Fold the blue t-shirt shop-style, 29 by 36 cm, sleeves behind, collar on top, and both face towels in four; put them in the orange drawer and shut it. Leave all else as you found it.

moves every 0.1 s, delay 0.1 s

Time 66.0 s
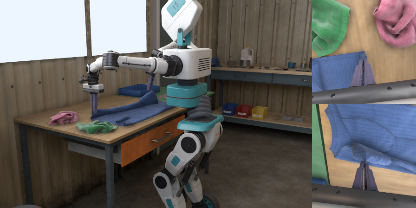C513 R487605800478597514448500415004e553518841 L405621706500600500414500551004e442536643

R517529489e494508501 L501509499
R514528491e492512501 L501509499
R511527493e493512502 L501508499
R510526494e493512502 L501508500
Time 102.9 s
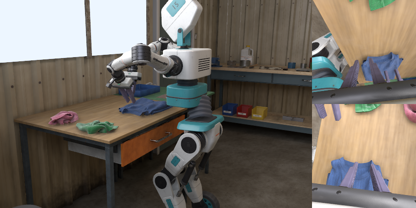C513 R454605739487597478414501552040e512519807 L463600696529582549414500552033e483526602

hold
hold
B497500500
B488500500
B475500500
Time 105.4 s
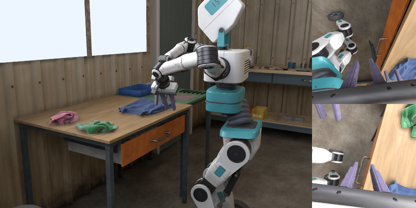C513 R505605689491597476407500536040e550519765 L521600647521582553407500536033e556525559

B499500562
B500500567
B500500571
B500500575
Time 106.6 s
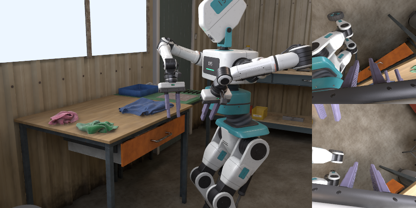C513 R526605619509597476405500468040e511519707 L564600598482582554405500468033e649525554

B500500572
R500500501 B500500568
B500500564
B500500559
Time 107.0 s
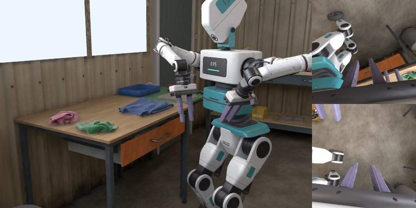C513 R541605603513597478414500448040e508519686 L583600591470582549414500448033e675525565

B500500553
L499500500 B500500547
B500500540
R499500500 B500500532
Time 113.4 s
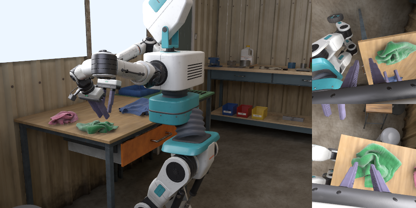C513 R431605653484596479412496547043e490518721 L435600610529585545417498556033e452535514

R508496521503491506500 L479498523495508507500e456579530
R508496521502491506500 L478498524496508507500e460565540
R509496523502491507500 L478497526495510508503
R510496527503490508500 L476498530494511509500
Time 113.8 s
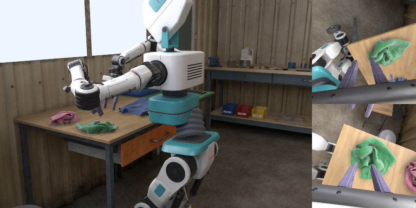C513 R435603663477595479407485534044e498516731 L426599621525590535426494567044e433564531

R511495529504488509504 L473497533493512511503e464515559
R511494530504488509500 L473496534493513511500e469495552
R512495530504488508500 L473496533493513511504e474480545
R512495530504488508500 L472497533493513511500e479474540
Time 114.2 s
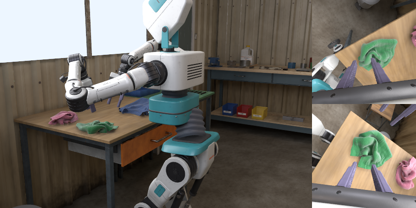C513 R440600676468592480406470515048e511515742 L414597635515597521442492581051e419564555

R510496525503490507500 L476498528495511509500e485475533
R505498513502495504500 L487499515e493485517
R501499503501499501503 L496500503500501502500
hold
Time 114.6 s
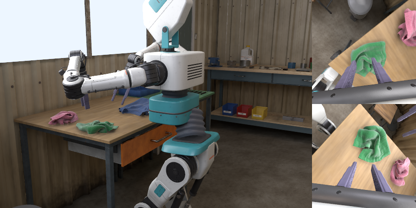C513 R443599683463591479407463505048e519516747 L407597643509599514451492587051e415557564

hold
hold
hold
hold
hold
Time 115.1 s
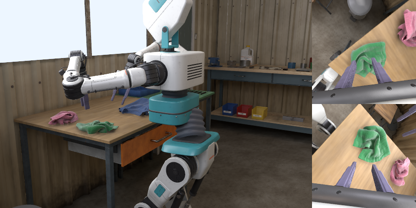C513 R443599683463591480407463505051e518516747 L407597643509599515451491587051e415557564

R498504499500506497500 L502500498500495499500
R497507497499513495497 L503500495499491498500
R496508496499515494500 L502500494499489498500
R496507497500515494500 L502500494499489498500
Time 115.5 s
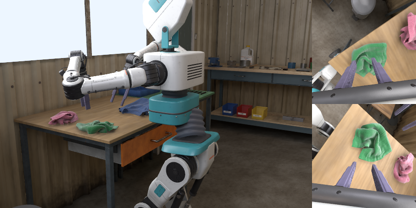C513 R441601682466593484407469520048e514515744 L408597641509598515441493581051e416557562

R497507497500515494500 L503500494499489498500
R497507497499515495500e485494485 L503501494499489498497
R496507497499516494500 L503500495499489498500
R496507497500515494500 L503500495499489499500
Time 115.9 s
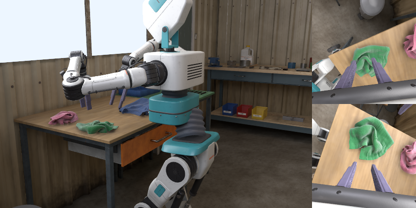C513 R440605680472596491412478542048e507512737 L409597638509598515428496569047e416557560

R496508496500515494497 L502500494499489499500
R497508497499515495500 L502500494499489498500
R497507497499515495500 L503500495499489498500
R496507497500515494500 L503500495499489498500
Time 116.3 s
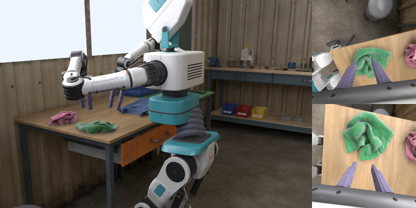C513 R438608679479598496423486562045e500513732 L410597636509599515417499556048e417557557

R496508496500515494500 L503500494499489498500
R497508497499515494500 L503500494499489498500
R497507498499515494500 L503500495499489498500
R496507497500515494500 L503500495499489498500
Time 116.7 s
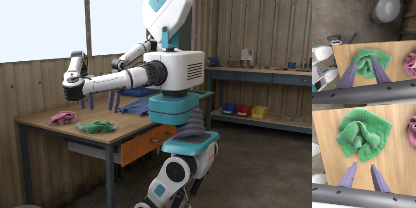C513 R437611678488599499438494578045e495515727 L412597634509598515409502541048e418557554

R496507496500515494497 L502500494499489498500
R496507497499515495500 L503500494499489498500
R497508498499515495500 L503500495499489499500
R497509497500514495500 L503500495499489499500
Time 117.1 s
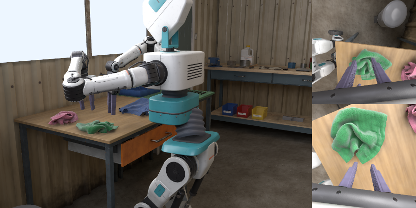C513 R435615676497600500458499591042e490519722 L413597631509598515403505525048e419556552

R497512497500508497500 L503500496499487498500
R497516498500503499500 L503500497499486497500
R497518499 L503500498499486497500
R496519498 L503500498499485498500
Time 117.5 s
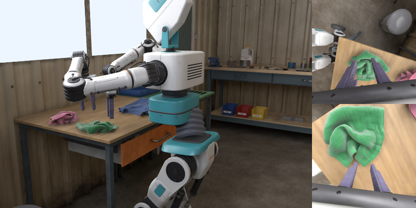C513 R434621675500600500465500594042e487523719 L414597630509598515400509504048e420556550

R497519498e494509494 L503500498498485498500
R498518498e495507494 L503500499498487498500
R498510499 L502500499499492499500
hold
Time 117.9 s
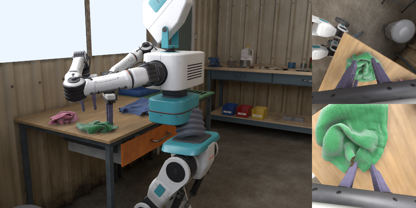C513 R433628674500600500465500594042e485527717 L415597629509599515402511485048e420556549

R500500500
hold
hold
R500501500
R500503500
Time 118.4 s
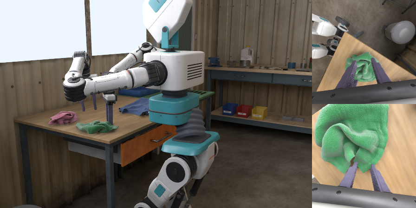C513 R433628674500600500465500594042e485527717 L415597629509599515402511485048e420556549

R500504500
R500503500
R501503500
R501504501
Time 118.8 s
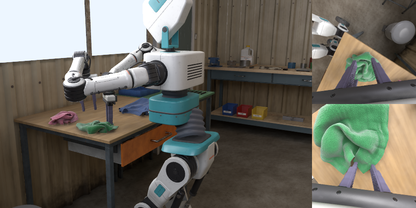C513 R433629674499600500465500594042e484527717 L415597629509599515402511485048e420556549

hold
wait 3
R501504501
R501504501500499499496
hold
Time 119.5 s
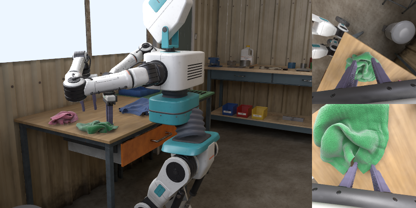C513 R433629674499600499465500594042e485528717 L415597629509599515402511485048e420556549

hold
hold
R501504501501500500497
hold
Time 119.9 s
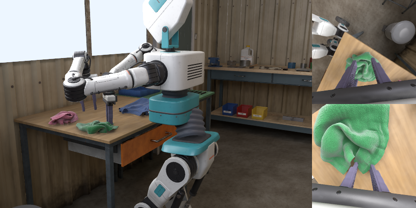C513 R433630674500600499464501593036e485527717 L415597629509599515402511485048e420556549

R501504501501500499496
hold
R502504501501500499496
hold
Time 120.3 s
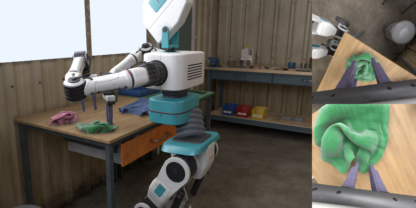C513 R433629674500600499464500593029e484527717 L415597629509599515402511485048e420556549

R502504502500500500497
hold
R502504502501500499496
hold
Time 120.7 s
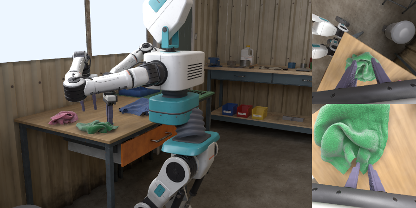C513 R433630674499600499464501593023e485527718 L415597629509599515402511485048e420556549

R501504501501500499497
hold
R502504502500500499496
hold
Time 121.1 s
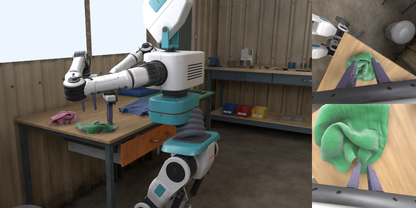C513 R433629674500600499464500593016e485527718 L415597629509599515402511485048e420556549

R502504502501500500497
hold
R502504501501500499496
hold
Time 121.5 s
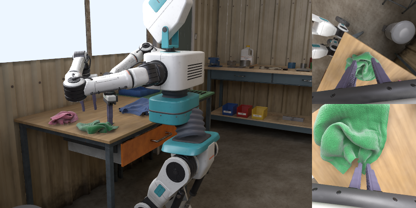C513 R433629675499600499464500593010e485527718 L415597629509599515402511485048e420556549

R502505501500500499495
R502504502500500499495
hold
hold
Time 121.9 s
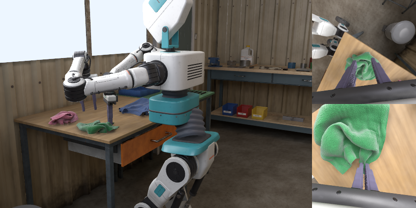C513 R433630675499600499464501593006e485527718 L415597629509599515402511485048e420556549

hold
R501505501501500499490
hold
hold
R501503503499500500500 L502501503499493499500
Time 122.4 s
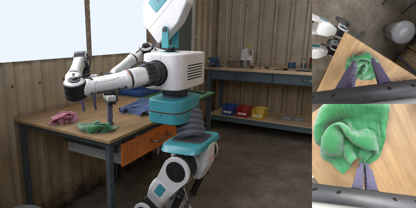C513 R433630675500600500464500593005e485527717 L415597629508599515402511485048e420556549

R502501504497500501500 L504502505498485498497
R501500504496500501500 L505502506498483499500
R501499503496500501500 L505502505498483499500
R500498503496500501500 L505502505498483499500
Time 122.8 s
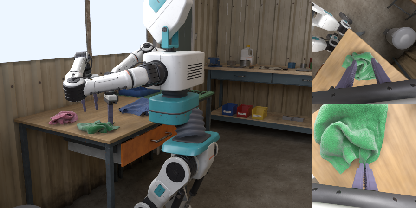C513 R434629676498600495464504593005e487527722 L417597631507599514407512465044e419557551

R500497502496500501500 L506502505498483498500
R500496502496500501500 L506503505498483498500
R500496502496500502500 L505503505498484499500
R500497503496500502500 L505502505498484499500
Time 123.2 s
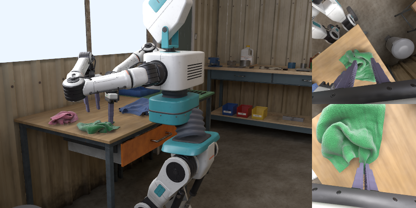C513 R434628677496599489464509593005e490528726 L420598633506599513420512441045e418557554

R500497503496500501500 L505502505498483499500
R500497502496500501500 L505502505498483499500
R500496502496500501500 L506502505498483498500
R500496502496500501500 L506502505498483498500
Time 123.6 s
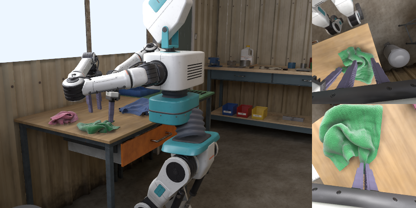C513 R434626678494598483464513592005e493528731 L422599635505599511438511423045e417557558

R500497502496500502500 L505503505498483499497
R500497502496500502500 L505503505498484499500e497492506
R500497503495500501500 L505502505498484498500e497488504
R500497505494500501500 L506503507498483499500e497493508
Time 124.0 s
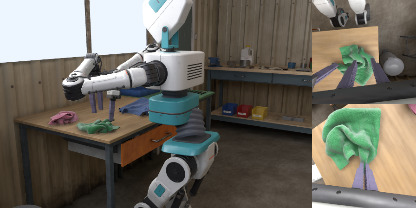C513 R434625679491597478464518591005e496530735 L424600637504600509460510409042e416555560

R500497506494500502500 L508506510498483500500
R500498507494500503500 L510507512499484500500
R500498507493500503500 L509506511499484500500
R500498506493500502500 L509507511498484500500
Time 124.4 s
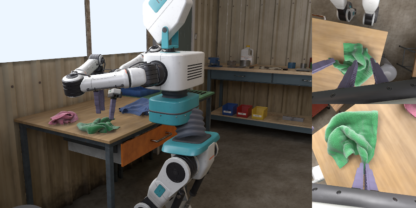C513 R434624682488594469463525590005e501533741 L428603642503600507484508402042e414555566

R500498506493500502500 L509507511498484500500
R500498507493500502500 L509506511499484500500
R500498507493500503500 L509506511499484500500
R500497507493500503500 L509507511499484500500
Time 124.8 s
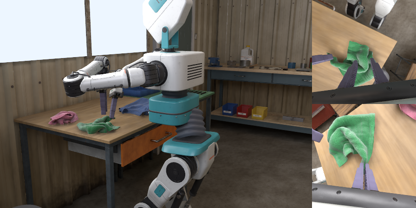C513 R434623685485590459462533587005e507537747 L432606647501600505509505401042e414557574

R501498506493500502500 L509507511499484500500
R500497506493500502500 L509506511499484500500e499496515
R500498507493500502500 L509506511499484500500e499491515
R500498507493500503500 L509506511499484500500e499493514
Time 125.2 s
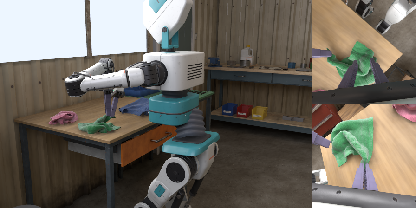C513 R434621688481585450461540583005e512542751 L436608652500600503533503406042e413555580

R500498507493500503500 L509507511499483500500e500499515
R500498507493500502500 L509506511498483500500e501504517
R500498506494500502500 L508506510498485500500
R500499504496500502500 L505504506499491500500
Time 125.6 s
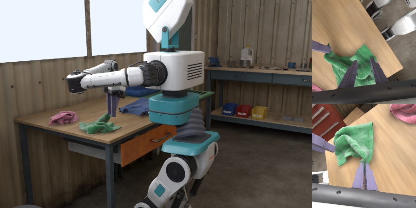C513 R434621691478578442459547578005e517547753 L440611656499600500556501417042e414556588

hold
hold
hold
hold
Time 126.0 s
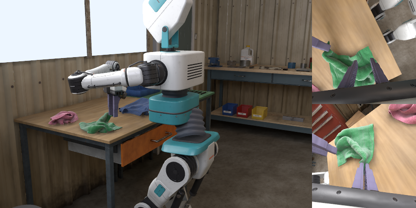C513 R434620691477577440459548577005e518547754 L441612657499600500560500420042e414556589

hold
L503504500500506500500
L506509501500512499500
L507510501500514499500
L506510500500514500500
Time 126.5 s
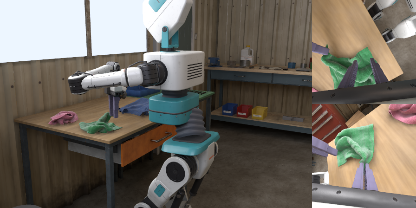C513 R434620691477577440459548577005e518547754 L442614658500600500550500414042e414558589

L506510500500513500500
L507510501500513500500
L507510501500514500500
L506510501500513500500
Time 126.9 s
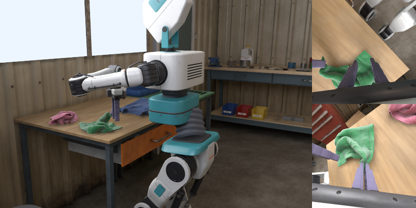C513 R434620691477577440459548577005e518547754 L445619658500600500531500405042e414560590

L504512501500508499500
L503515500
L502516500
L501515500
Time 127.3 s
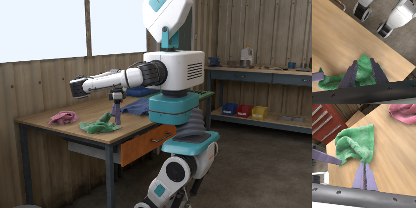C513 R434620691477577440459548577005e518547754 L447625658501600500522499402042e415563590

L501509501
hold
L500500500
hold
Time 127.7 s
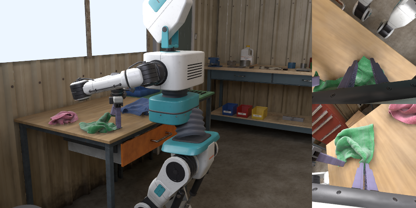C513 R434620691477577440459548577005e518547754 L447628658501600500522500402042e415564590

hold
L500501500
L500503500
L499504499500500501500
L499504499
L500504500
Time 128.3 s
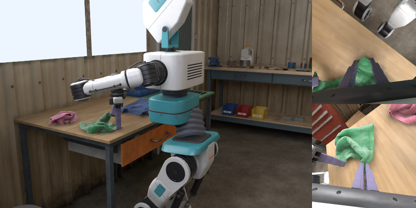C513 R434620691477577440459548577005e518547754 L447629658500600500522500402042e415565590

L500504500
L500505500500499500500
hold
L500504500500500500500
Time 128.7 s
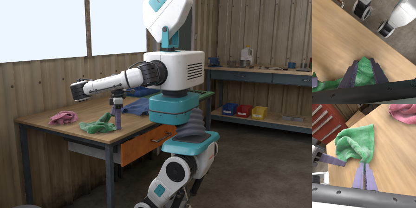C513 R434620691477577440459548577005e518547754 L447630658500600500523500403042e416565590

L500504499500500500497
hold
L500503500
L500504500
